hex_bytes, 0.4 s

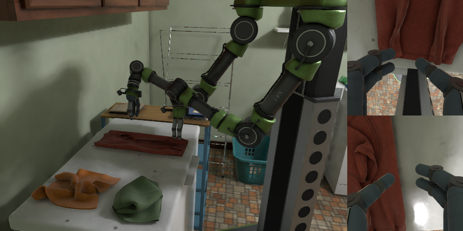R -199 544 1410, 0 100 -1, 22 1 97, 30, tips 0 -24 145, 12 23 146, -12 23 147. L 32 565 1224, -2 100 -9, 22 9 97, 29, tips 0 24 145, 12 -22 146, -12 -22 146. Base. Camera 1496, 1 36 93, 100 -2 0

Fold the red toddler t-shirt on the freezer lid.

5E17AA8588017FD8DFC748008077FF8007E57F98007FA7FF7F377982674F7BF5A3C4F800800800800800800800800800800800800
